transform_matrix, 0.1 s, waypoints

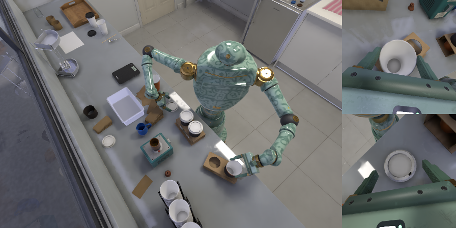R 177 -368 51, -15 55 -82, 97 25 0, 110. L 624 96 135, 21 -75 -63, -96 -27 0, 88. Base. Camera 898 -186 1199, -48 -12 -87, -15 99 -5
right matrix: -0.205 0.968 -0.145 0.177 0.795 0.252 0.551 -0.368 0.570 -0.003 -0.822 0.051; gripper: 0.110
left matrix: 0.172 -0.962 0.214 0.624 -0.607 -0.274 -0.746 0.096 0.776 -0.001 -0.631 0.135; gripper: 0.088
base: 0.000 0.000 0.000

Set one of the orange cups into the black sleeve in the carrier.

right matrix: -0.204 0.969 -0.142 0.177 0.797 0.248 0.551 -0.368 0.569 -0.001 -0.822 0.051
left matrix: 0.176 -0.962 0.210 0.624 -0.617 -0.274 -0.738 0.096 0.767 0.001 -0.642 0.134; gripper: 0.109
